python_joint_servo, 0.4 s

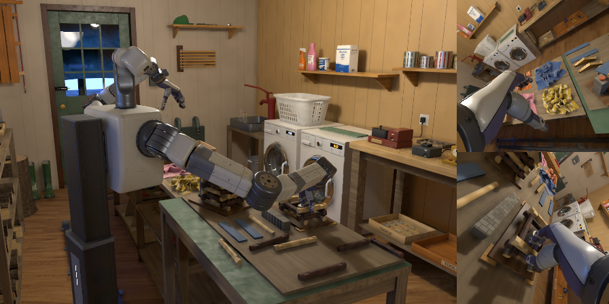R joints 51 45 -41 63 93 -71 -79, 647 -340 88, 21 -1 -98, 25 97 4, 13, tips 15 32 124, 24 60 126, 6 60 126, -10 43 56, -22 42 51. L joints 107 76 -68 110 -94 93 -147, 480 380 436, 0 0 -100, -100 0 0, 96, tips 15 12 123, 21 -106 124, 4 -106 125, -13 -107 122, -28 -104 102. Torso joints 753. Base. Camera -593 -1330 685, 62 75 -23, 77 -64 0
right.servo_j([0.888, 0.786, -0.714, 1.104, 1.617, -1.236, -1.373])
right.gripper.move(0.013)
right.move_thumb(0.015, 0.032, 0.124)
right.move_index(0.024, 0.060, 0.126)
right.move_middle(0.006, 0.060, 0.126)
right.move_ring(-0.010, 0.043, 0.056)
right.move_little(-0.022, 0.042, 0.051)
left.servo_j([1.860, 1.332, -1.192, 1.921, -1.638, 1.628, -2.569])
left.gripper.move(0.096)
left.move_thumb(0.015, 0.012, 0.123)
left.move_index(0.021, -0.106, 0.124)
left.move_middle(0.004, -0.106, 0.125)
left.move_ring(-0.013, -0.107, 0.122)
left.move_little(-0.028, -0.104, 0.102)
torso.move(0.753)
base.move(0.000, 0.000, 0.000)

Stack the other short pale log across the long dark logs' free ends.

right.servo_j([0.886, 0.780, -0.714, 1.097, 1.615, -1.234, -1.378])
right.gripper.move(0.000)
right.move_thumb(0.016, 0.035, 0.123)
right.move_index(0.024, 0.057, 0.125)
right.move_middle(0.006, 0.058, 0.125)
right.move_ring(-0.010, 0.042, 0.056)
right.move_little(-0.021, 0.041, 0.051)
